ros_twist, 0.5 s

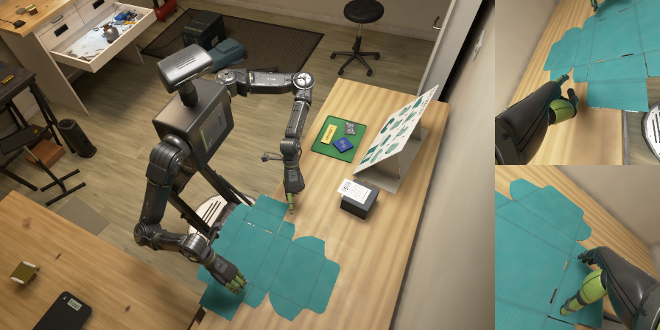R 374 -416 913, -5 4 -100, 100 -7 -6, 96, tips 15 -12 123, 21 106 124, 4 104 126, -13 107 122, -28 104 102. L 424 -6 912, -8 6 -100, -58 81 9, 0, tips 28 -83 88, 25 -143 98, 5 -40 64, -9 -38 58, -21 -38 54. Base. Camera 751 -705 2138, -36 49 -79, 87 47 -11

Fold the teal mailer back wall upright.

right_twist: {linear: {x: -0.065, y: 0.132, z: 0.000}, angular: {x: 0.08, y: -0.05, z: 0.46}}
right_gripper: {position: 0.096}
right_thumb: {thumb_x: 0.000, thumb_y: 0.000, thumb_z: 0.000}
right_index: {index_x: 0.000, index_y: 0.000, index_z: 0.000}
right_middle: {middle_x: 0.000, middle_y: 0.000, middle_z: 0.000}
right_ring: {ring_x: 0.000, ring_y: 0.000, ring_z: 0.000}
right_little: {little_x: 0.000, little_y: 0.000, little_z: 0.000}
left_twist: {linear: {x: 0.132, y: 0.003, z: -0.010}, angular: {x: -0.45, y: -0.22, z: -0.39}}
left_gripper: {position: 0.000}
left_thumb: {thumb_x: 0.000, thumb_y: 0.000, thumb_z: 0.000}
left_index: {index_x: 0.002, index_y: -0.001, index_z: -0.001}
left_middle: {middle_x: 0.000, middle_y: 0.000, middle_z: 0.000}
left_ring: {ring_x: 0.000, ring_y: 0.000, ring_z: 0.000}
left_little: {little_x: 0.000, little_y: 0.000, little_z: 0.000}
cmd_vel: {linear: {x: 0.000, y: 0.000}, angular: {z: 0.000}}
